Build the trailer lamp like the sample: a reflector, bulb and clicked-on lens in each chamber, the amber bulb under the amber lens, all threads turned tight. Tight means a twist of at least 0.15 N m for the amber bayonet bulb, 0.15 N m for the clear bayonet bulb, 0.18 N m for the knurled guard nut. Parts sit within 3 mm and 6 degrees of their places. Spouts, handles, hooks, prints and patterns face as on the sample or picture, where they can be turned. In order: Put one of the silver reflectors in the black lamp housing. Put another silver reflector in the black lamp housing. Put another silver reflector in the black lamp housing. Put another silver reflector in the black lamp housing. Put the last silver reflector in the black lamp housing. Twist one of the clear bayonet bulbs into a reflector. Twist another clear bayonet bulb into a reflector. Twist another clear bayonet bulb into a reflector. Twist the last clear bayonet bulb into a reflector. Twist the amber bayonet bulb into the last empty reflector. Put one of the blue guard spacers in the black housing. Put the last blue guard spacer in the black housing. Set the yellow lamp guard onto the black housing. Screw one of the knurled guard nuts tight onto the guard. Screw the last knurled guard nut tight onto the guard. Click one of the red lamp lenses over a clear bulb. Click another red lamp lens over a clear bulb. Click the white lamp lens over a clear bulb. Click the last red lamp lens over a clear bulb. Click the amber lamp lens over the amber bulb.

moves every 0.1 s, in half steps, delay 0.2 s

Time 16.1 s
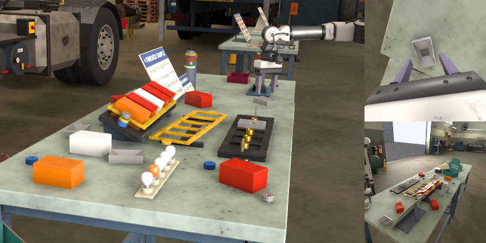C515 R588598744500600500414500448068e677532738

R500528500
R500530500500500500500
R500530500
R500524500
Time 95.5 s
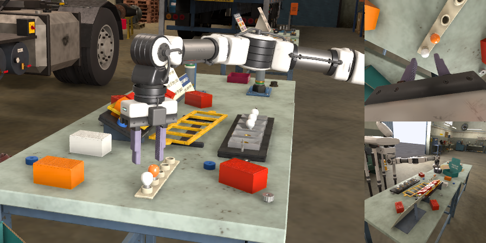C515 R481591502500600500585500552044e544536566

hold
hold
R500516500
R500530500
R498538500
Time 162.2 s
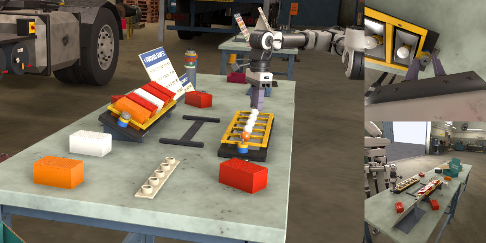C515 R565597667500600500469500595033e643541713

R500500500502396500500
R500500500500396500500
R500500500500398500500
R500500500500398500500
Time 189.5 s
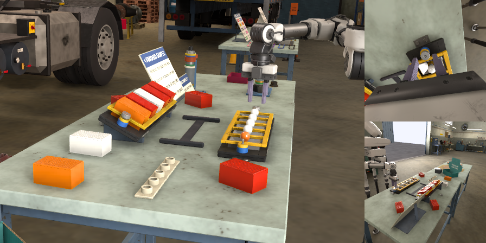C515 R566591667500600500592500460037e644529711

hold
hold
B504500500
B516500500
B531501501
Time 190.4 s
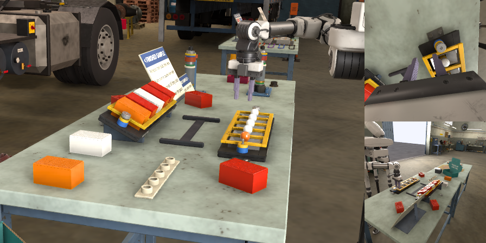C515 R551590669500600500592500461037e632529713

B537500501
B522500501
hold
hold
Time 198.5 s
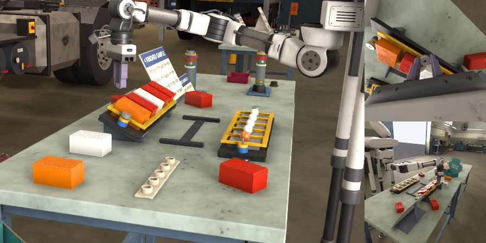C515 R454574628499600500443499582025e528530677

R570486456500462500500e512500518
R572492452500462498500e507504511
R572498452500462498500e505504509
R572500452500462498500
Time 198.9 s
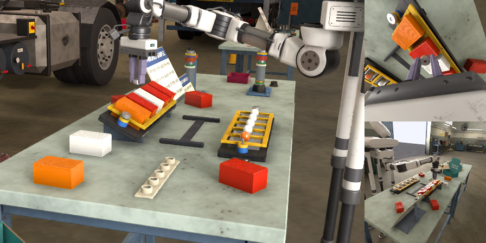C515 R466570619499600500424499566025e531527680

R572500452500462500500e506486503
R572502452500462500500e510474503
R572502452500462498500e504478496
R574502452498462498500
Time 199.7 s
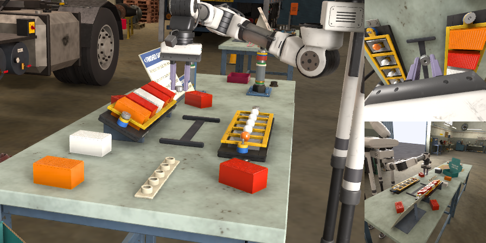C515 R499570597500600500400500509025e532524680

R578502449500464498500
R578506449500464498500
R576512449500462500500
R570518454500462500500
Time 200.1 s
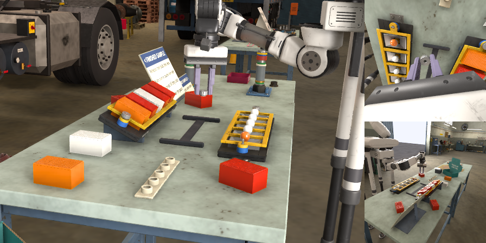C515 R514570587500600500401500485025e529523675

R561522459500462498500
R552530466500462498500
R546536471500462500500
R541546473498464500500
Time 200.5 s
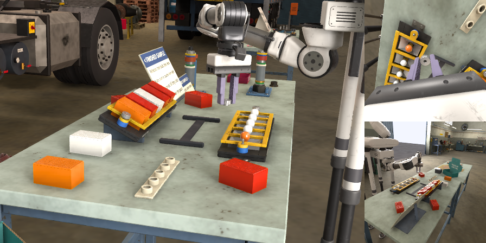C515 R530574576500600500411500454025e524524666

R539552474498466500500
R531544479500472500500
R522530484500482500500
R511514493500492500500
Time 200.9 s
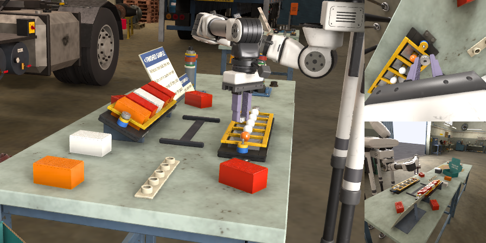C515 R539584570500600500427500432025e519529658

R502504498
hold
hold
R498512500
R498524498
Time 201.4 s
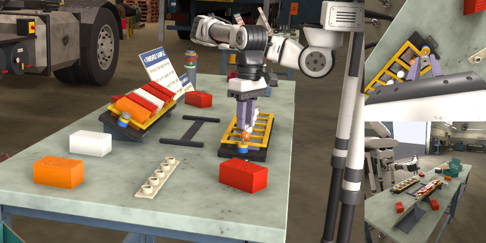C515 R541587568500600500431500428025e518531655

R498526498
R498524498e496518498
R500520500
R500518500
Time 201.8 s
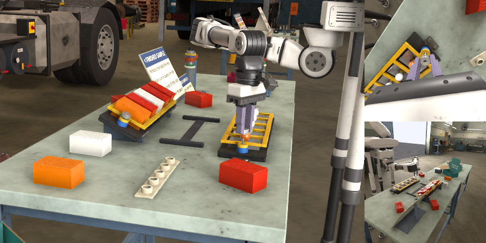C515 R541591568500600500431500428025e518533655

R500518500
R500518500
R500512500
hold
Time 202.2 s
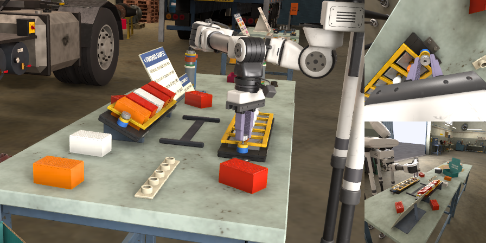C515 R541595568500600500431500428025e517536655

hold
R500504500500544500490
R500504500500590500500
R500504500500610500500
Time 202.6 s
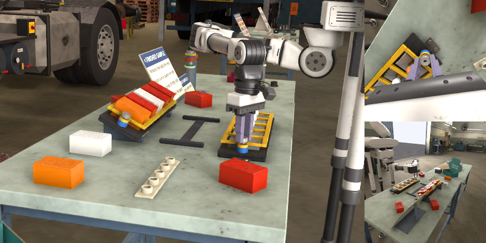C515 R541597568500600500428500431025e517536655

R500504500500612500500e502486500
R500504500500612500500
R500504500500612500500
R500504500500612500500e502486500
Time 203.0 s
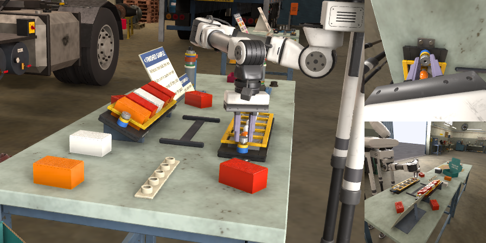C515 R541597568500600500400500503025e517533654

R500504500500610500500
R500504500500610500500
R500504500500612500500
R500504500500612500500
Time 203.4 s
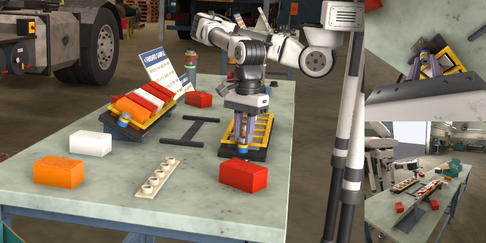C515 R541597568500600500434500575025e518529654

R500502500500612500500e504480498
R500502500500612500500
R500502500500612500500
R500502500500612500500
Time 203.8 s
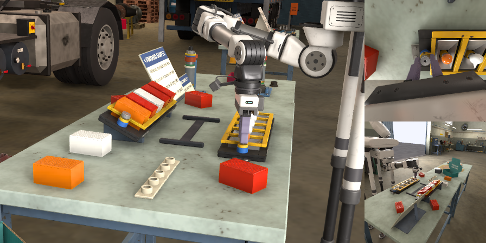C515 R541597568500600500511500599025e519524654

R500502500500604500510e506478497
R500502500500564500508
R500502500500524500500
hold
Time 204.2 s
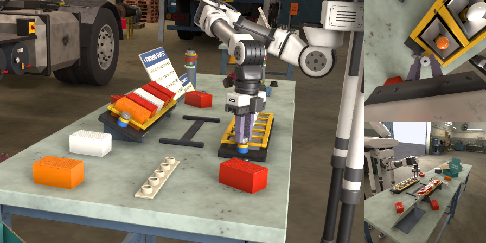C515 R541597568500600501573500568025e521518653

hold
R500500498
hold
hold
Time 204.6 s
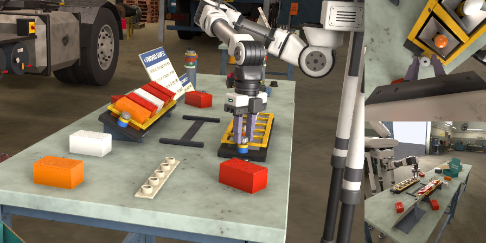C515 R541597568500600501580500560033e521518653

hold
R500500500500456500500
R500500500500412500500
R500500502500396500500
R500500502500394500500
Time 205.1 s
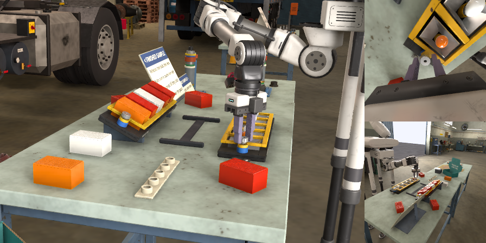C515 R541597568500600501572500570033e521519653

R500500500500394500500
R500500500500394500500
R500500500500394500500
R500500500500394500500e494528501
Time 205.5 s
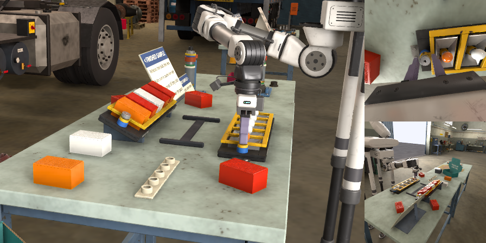C515 R541597568500600500501500600033e519524654

R500500500500394500500
R500500500500396500500
R500500500500396500500
R500500500500394500500
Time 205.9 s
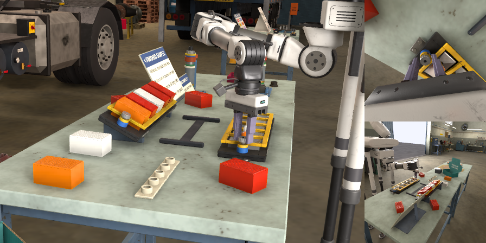C515 R541597568500600500436500577033e518529654

R500500500500394500500
R500500500500394500500
R500502500500394500500
R500502500500394500500
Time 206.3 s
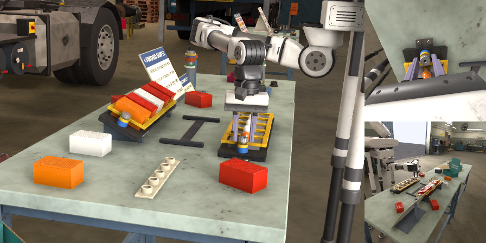C515 R541597568500600500400500509033e517533654

R500500500500396500500
R500500500500396500500
R500500500500394500500e498520500
R500500500500394500500
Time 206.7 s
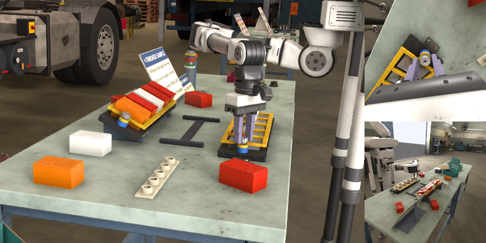C515 R541597568500600500430500428033e517536654

R500500500500394500500
R500500500500394500500
R500500500500394500500
R500500500500394500500
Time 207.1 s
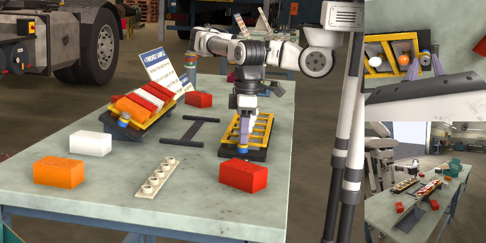C515 R541597568500600500502500400033e517540654

R500500500500396500500
R500500500500396502500
R500500500500394502500
R500500500502400500500
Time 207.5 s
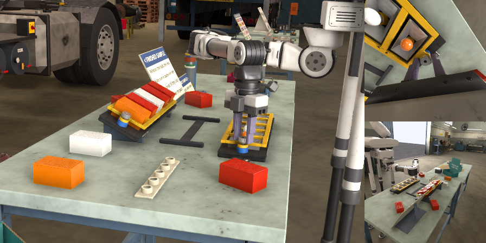C515 R541597568500600500566500425033e516542654

R500500500502438500500
hold
hold
R500500500500500500487
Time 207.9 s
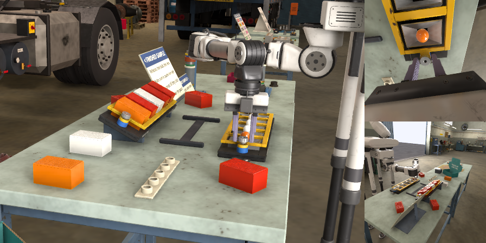C515 R541597568500600501600500491033e516544654

hold
hold
hold
hold
hold
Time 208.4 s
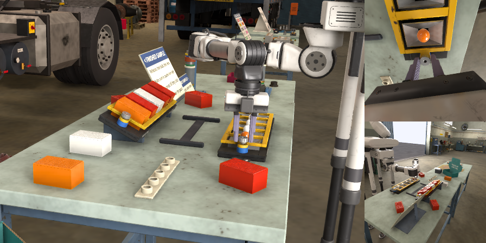C515 R541597568499600500600501492028e516544654

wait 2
R500500500500544500490e500502500
R500500500500588500500
R500500500500604500500
R500500500498606500500e502490502
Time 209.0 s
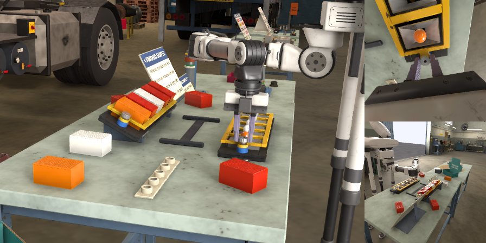C515 R541597568500600501595501470025e516544654

R500500500498606500500
R500500500500606500500
R500500500500606500500e500494502
R500500500498606500500
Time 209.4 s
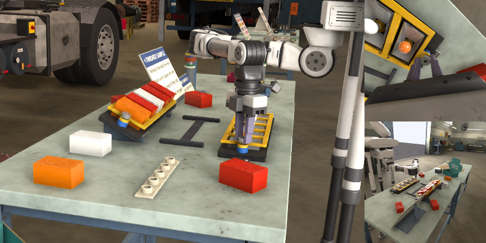C515 R541597568500600500554501416025e516541654

R500500500498606500500
R500500500500606500500
R500500500498606500500
R500500500498604500500
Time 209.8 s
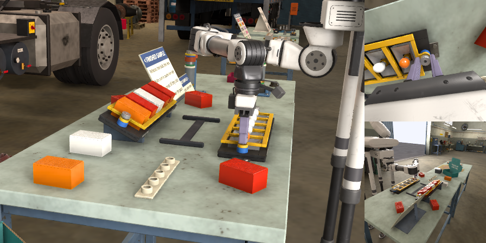C515 R541597568500600501468501405025e516539654

R500500500500604500500
R500500500500606502500e502486500
R500500500500606500500
R500500500500606500500
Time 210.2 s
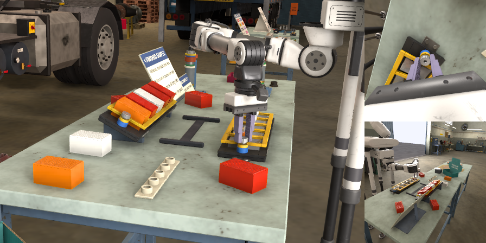C515 R541597568500600500410500455025e517535654

R500500500500606502500
R500500500500606500500e502484500
R500500500500606500500
R500500500500606500500
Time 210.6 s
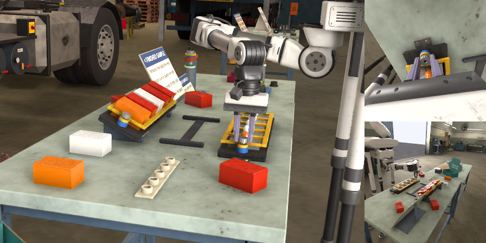C515 R541597568500600500406500533025e518532654

R500500500500606500500
R500500500500606500500e504482498
R500500500500604500500
R500500500500606500500
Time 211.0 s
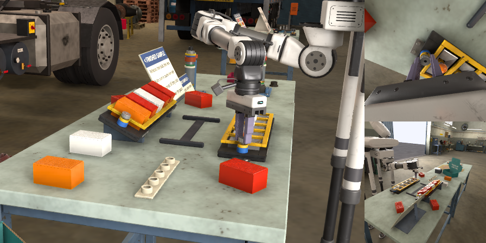C515 R541597568500600500449500586025e518527654

R500500500500606500500
R500500500500606500500e504482496
R500500500500606500500
R500500500500598500510
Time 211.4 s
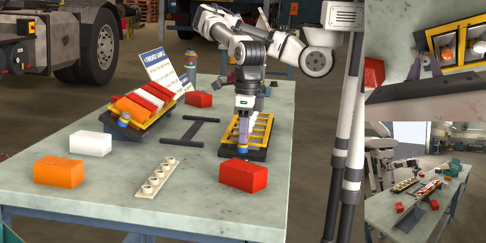C515 R541597568500600500534500594025e520523654

R500500500500562500508
hold
hold
hold
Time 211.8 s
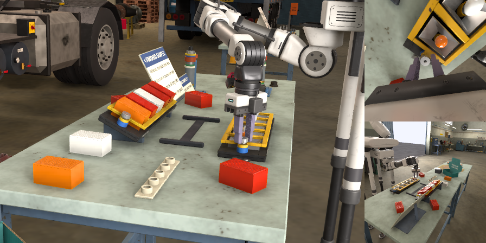C515 R541597568500600500580500560034e521519653

hold
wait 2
R500500500500456500500
R500500500500412500500
R500500500500396500500
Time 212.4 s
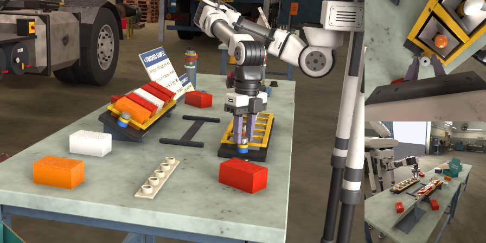C515 R541597568500600500580500560033e521518653

R500500500500394500500
R500500500500394500500e494528501
R500500500500394502500
R500500500500394502500
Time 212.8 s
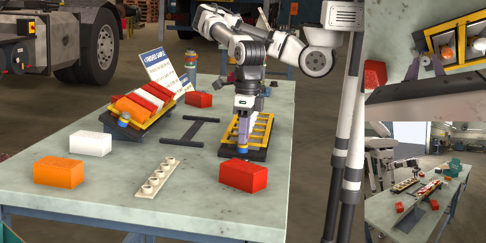C515 R541597568500600500530500595033e519523654

R500500500500394500500
R500500500500396500500
R500500500500396500500
R500500500500394500500
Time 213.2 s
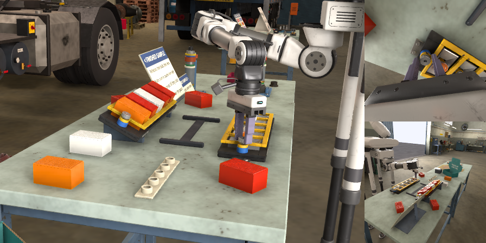C515 R541597568500600500444500583033e518528654

R500500500502394500500
R500500500500394500500
R500500500500394500500
R500502500500394500500e496524500
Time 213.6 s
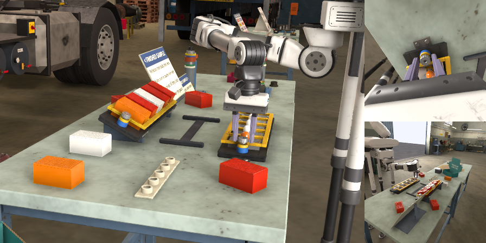C515 R541597568500600500402500519033e518532654

R500502500500394500500
R500500500500394500500
R500500500500394500500
R500500500500394500500
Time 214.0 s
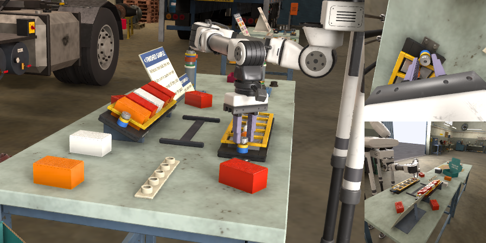C515 R541597568500600500413500451033e517536655

R500500500500396500500
R500500500500396500500
R500500500500394500500
R500500500500394502500
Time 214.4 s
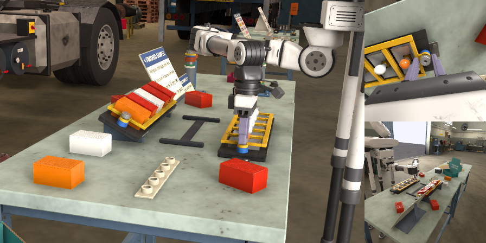C515 R541597568500600500483500401033e517539655

R500500500500394502500e498518500
R500500500502394500500
R500500500502394500500
R500500500500394500500
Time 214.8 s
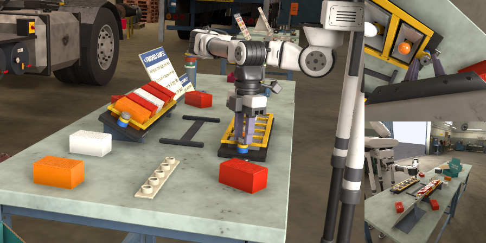C515 R541597568499600500558500419033e516542654

R500500500500402500500
R500500500500438500500
hold
hold
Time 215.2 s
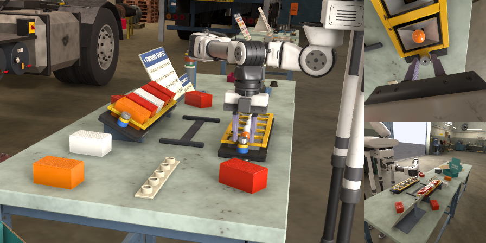C515 R541597568500600500599500483033e516544654

R498500500500500500487
hold
R500500500
hold
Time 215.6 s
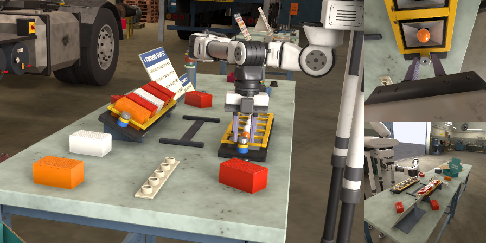C515 R541597568500600500600500493033e516544654

hold
hold
R500500502500544500490
R500500502500588500500e502494500
R500500500500606500500
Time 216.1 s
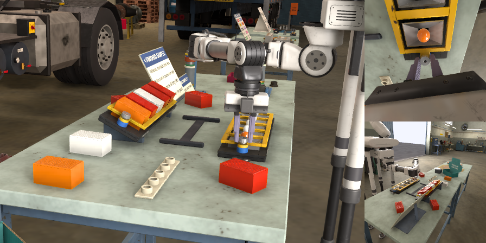C515 R541597568500600500599500489025e516544654

R500500500500608500500e500492500
R500500500500606500500
R500500500500606500500
R500500500500606500500
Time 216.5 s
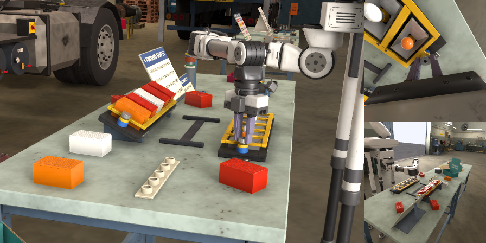C515 R541597568500600500563500422025e516543654

R500500500500606500500e500494502
R500500500500606500500
R500500500500606500500
R500500500500606500500
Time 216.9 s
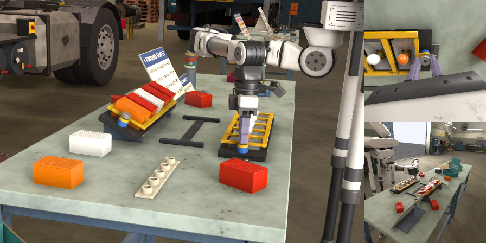C515 R541597568500600500488500401025e516540654

R500500500500606500500
R500500500500606500500
R500500500500604500500e502488502
R500500500500604500500
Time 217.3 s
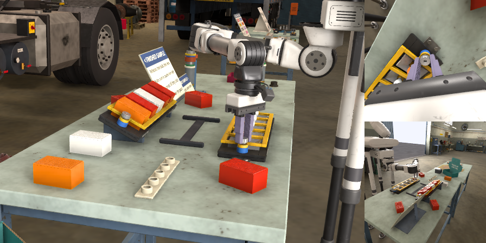C515 R541597568500600501421500439025e517537654

R500500500500606500500
R500500500498606500500
R500500500500606500500e502488500
R500500500500606500500
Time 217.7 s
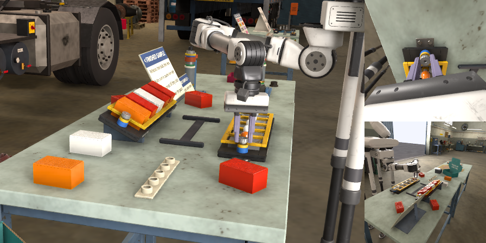C515 R541597568500600500401500513025e517533654

R500500500500606500500
R500500500500606500500
R500500500500606500500e504482498
R500500500500606500500
